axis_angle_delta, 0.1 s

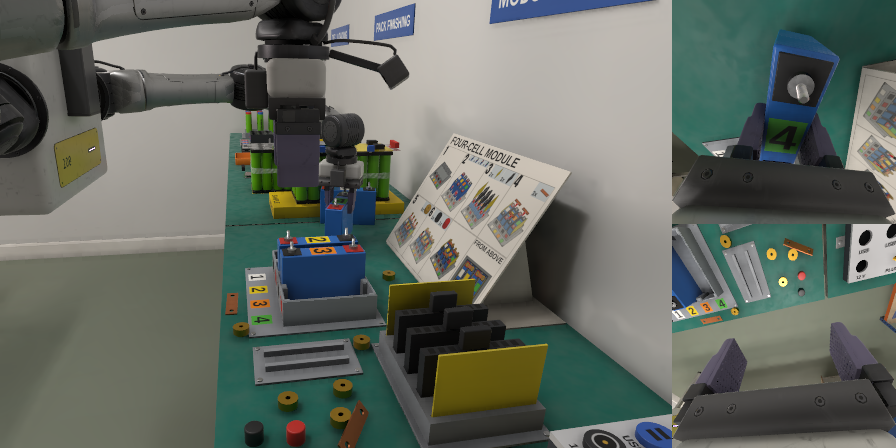R 439 -402 1063, 0 0 -100, 0 -100 0, 94. L 580 154 851, -1 1 -100, 94 -34 -1, 39. Base. Camera 407 -902 1164, 15 94 -32, 99 -15 2

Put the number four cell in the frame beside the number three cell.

right position: 0.2 0.0 0.0; rotation: 0.15 -0.99 0.02 0.1
left position: 0.1 -1.3 5.6; rotation: -0.05 -0.15 -0.99 2.6; gripper: 2.9
base: 0.0 0.0 0.0
